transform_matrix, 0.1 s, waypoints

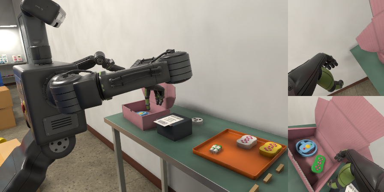R 480 -21 112, 0 -1 -100, 96 27 0, 70, tips 15 5 124, 24 90 125, 6 89 125, -10 40 66, -21 39 59. L 540 373 166, 18 1 -98, -98 -6 -18, 50, tips 15 -15 124, 21 -79 125, 4 -80 125, -12 -80 122, -27 -82 109. Base. Camera -125 -833 435, 54 80 -26, 81 -58 -8
right matrix: -0.271 0.962 0.002 0.480 0.962 0.271 -0.005 -0.021 -0.006 0.001 -1.000 0.112; gripper: 0.070; thumb: 0.015 0.005 0.124; index: 0.024 0.090 0.125; middle: 0.006 0.089 0.125; ring: -0.010 0.040 0.066; little: -0.021 0.039 0.059
left matrix: 0.056 -0.983 0.178 0.540 -0.998 -0.055 0.007 0.373 0.003 -0.178 -0.984 0.166; gripper: 0.050; thumb: 0.015 -0.015 0.124; index: 0.021 -0.079 0.125; middle: 0.004 -0.080 0.125; ring: -0.012 -0.080 0.122; little: -0.027 -0.082 0.109
base: 0.000 0.000 0.000

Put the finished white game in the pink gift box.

right matrix: -0.044 0.999 0.002 0.474 0.999 0.044 -0.005 -0.077 -0.005 0.002 -1.000 0.119; gripper: 0.063; thumb: 0.015 0.010 0.124; index: 0.024 0.088 0.126; middle: 0.006 0.086 0.125; ring: -0.010 0.040 0.065; little: -0.021 0.040 0.059
left matrix: 0.056 -0.983 0.177 0.541 -0.998 -0.056 0.008 0.373 0.002 -0.177 -0.984 0.166; gripper: 0.049
